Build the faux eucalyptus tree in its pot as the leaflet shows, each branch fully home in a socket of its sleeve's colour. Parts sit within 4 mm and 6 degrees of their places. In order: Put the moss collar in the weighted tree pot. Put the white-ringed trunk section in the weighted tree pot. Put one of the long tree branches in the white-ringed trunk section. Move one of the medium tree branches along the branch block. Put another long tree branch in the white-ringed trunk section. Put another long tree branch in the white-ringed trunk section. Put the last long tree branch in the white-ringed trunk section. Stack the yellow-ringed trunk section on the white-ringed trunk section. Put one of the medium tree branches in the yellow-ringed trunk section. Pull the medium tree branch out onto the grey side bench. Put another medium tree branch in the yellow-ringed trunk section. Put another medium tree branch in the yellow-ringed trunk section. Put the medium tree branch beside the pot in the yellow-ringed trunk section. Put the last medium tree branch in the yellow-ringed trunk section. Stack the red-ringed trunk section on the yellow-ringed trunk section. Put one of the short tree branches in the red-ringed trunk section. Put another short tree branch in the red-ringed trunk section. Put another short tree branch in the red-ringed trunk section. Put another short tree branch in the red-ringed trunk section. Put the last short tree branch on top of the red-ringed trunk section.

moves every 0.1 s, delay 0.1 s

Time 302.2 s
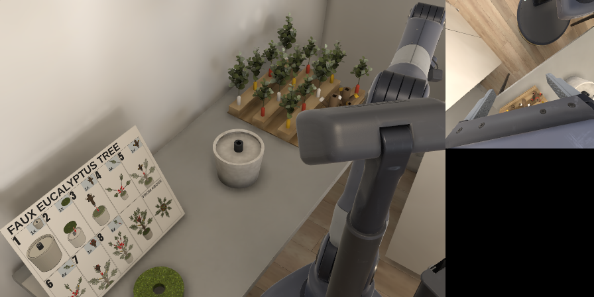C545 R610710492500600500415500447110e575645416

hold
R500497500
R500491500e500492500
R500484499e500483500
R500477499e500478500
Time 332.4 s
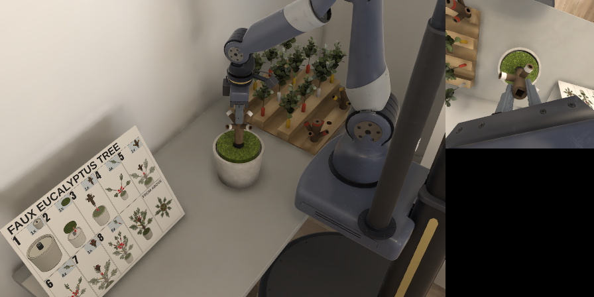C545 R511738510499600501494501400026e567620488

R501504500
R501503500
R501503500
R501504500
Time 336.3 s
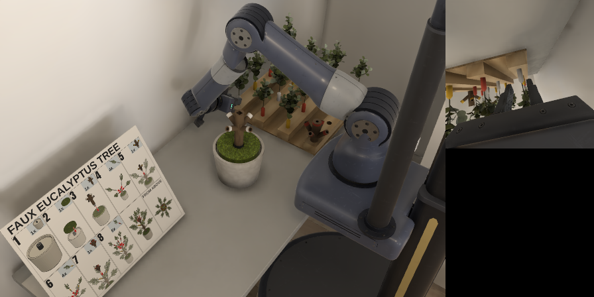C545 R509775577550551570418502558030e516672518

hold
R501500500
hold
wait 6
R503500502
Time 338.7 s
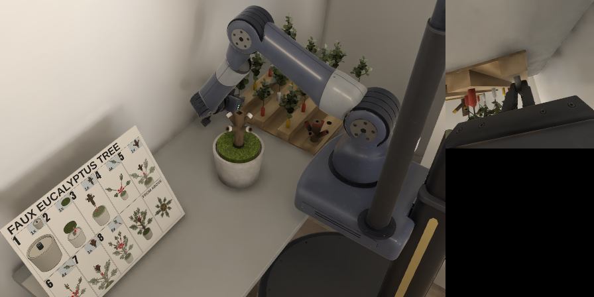C545 R514780585549550571418500557011e518675524

R501490499
R501481499
R499474497500499499500
R489471486498493496500
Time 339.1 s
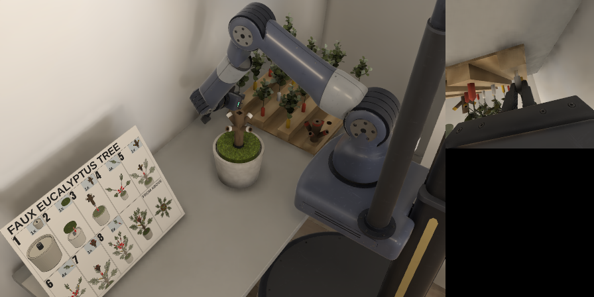C545 R514774585549550571418500557011e520669522

R478470472495486491500
R470468459494479487500
R468469451493475484500
R470470446494474482500
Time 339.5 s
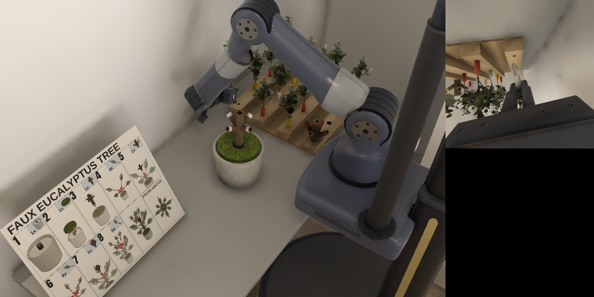C545 R504761571538549578408517534011e520658507

R474470443495473481500
R478469440496472481500
R483470440497472480500
R488470438498471479500
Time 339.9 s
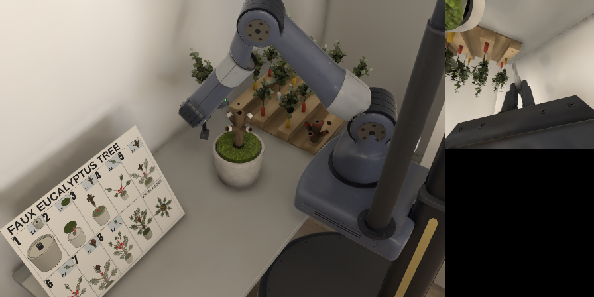C545 R494750549520547586409541499011e522649492

R493471438500471478500
R498471438502469477500
R503473439503469477500
R506481443504471479500
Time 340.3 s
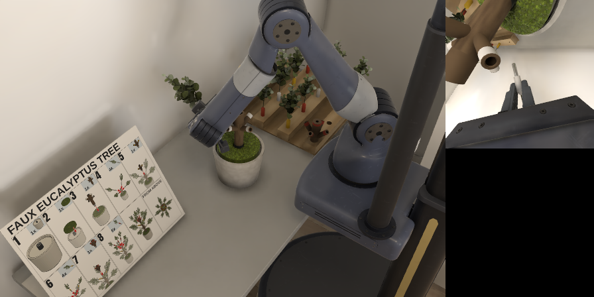C545 R490736518492544589442571460011e537635470

R505491450505474481500
R503500463505480485500
R502505474503486490500
R501505486501492495500
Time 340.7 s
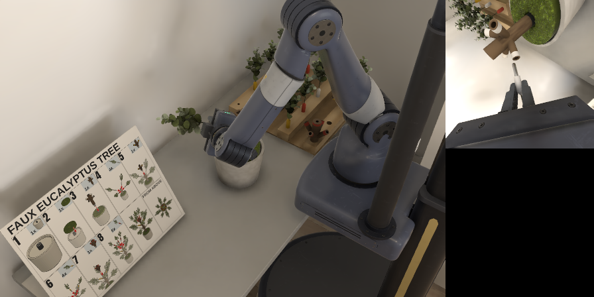C545 R491733498472543586478584451011e543633461

R501503494501496498500
R500501499
hold
hold
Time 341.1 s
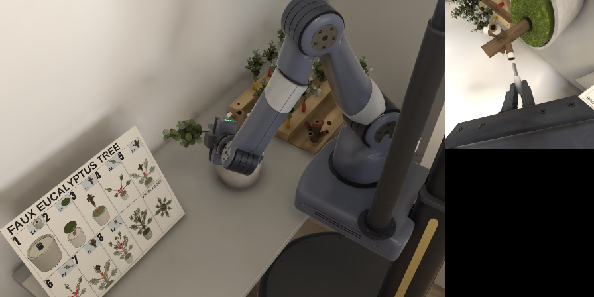C545 R491734496469543585484586451011e543633460

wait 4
R500500501
hold
hold
R501499501
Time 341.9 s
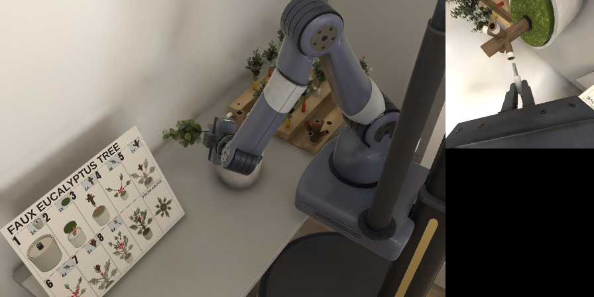C545 R491734496469543585483585451011e542633460

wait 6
R502500501
R503500502499501500500
R503500502
R503500502
R503501503
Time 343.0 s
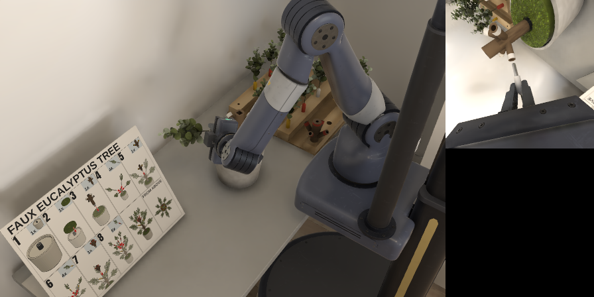C545 R492734496470543585483585450011e543633460

R503501503
R504502503
R504502503
R504501503
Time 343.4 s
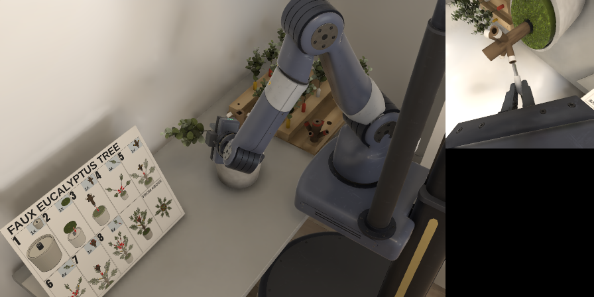C545 R493735497470543585483585450011e543633460

R503501503
R504502504
R501500500
R500500500
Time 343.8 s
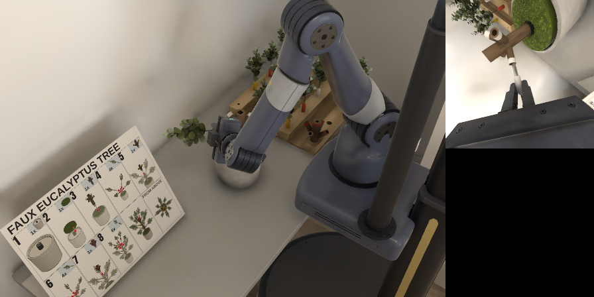C545 R493735498469543585483585451011e543633460

hold
hold
hold
hold
R500499500
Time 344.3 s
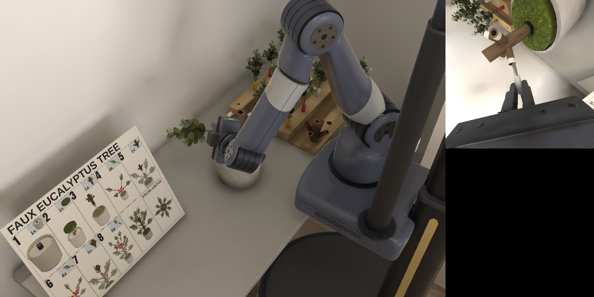C545 R493736498470543585483585450011e543633461

R499498499
R498497498
hold
hold
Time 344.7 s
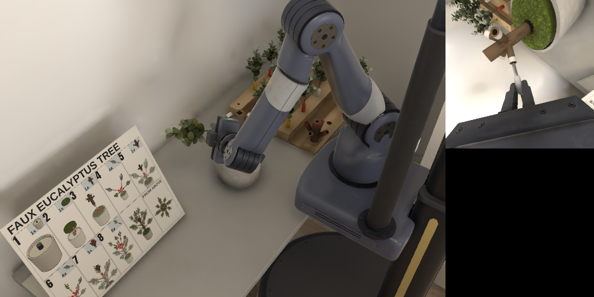C545 R492735497470543585483585450011e543633460

R500498503499499502500
R500498504
R502500503
R503501502
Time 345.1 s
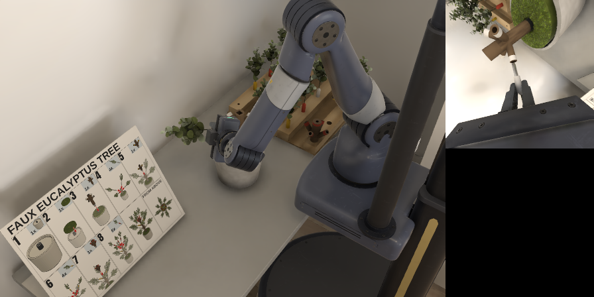C545 R492735498468544584482584449011e543632461

R503501503
R503501503
R504501503
R504502503
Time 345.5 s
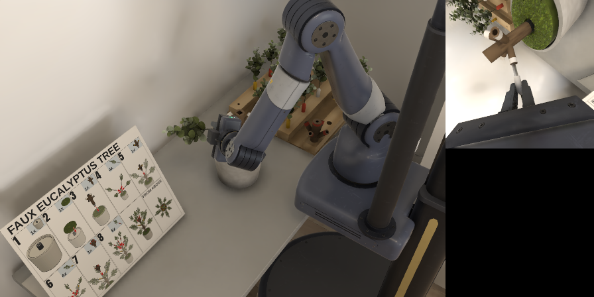C545 R493735499468544584482584450011e543632461

R504502504
R504502504
R504502504
R505503504
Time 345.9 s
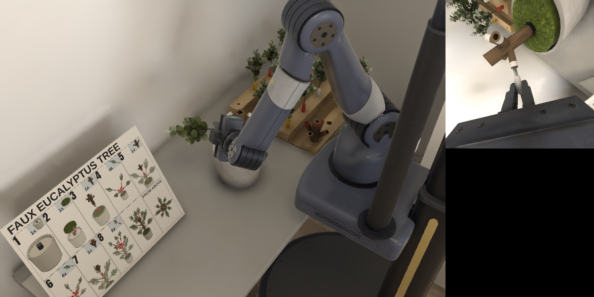C545 R495736500468544584482584449011e543632462

R505503504
R505502504
R505502504
R504502504
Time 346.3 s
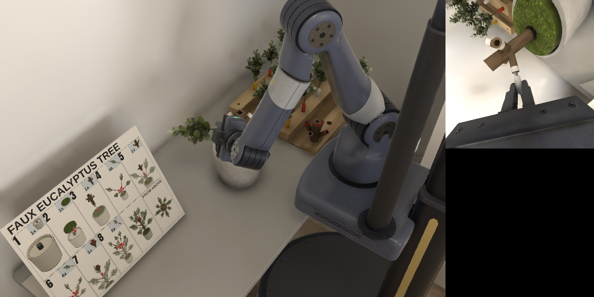C545 R497738501468544584482584449011e542633462

R504502504
R504501503
R503501503
R503502503
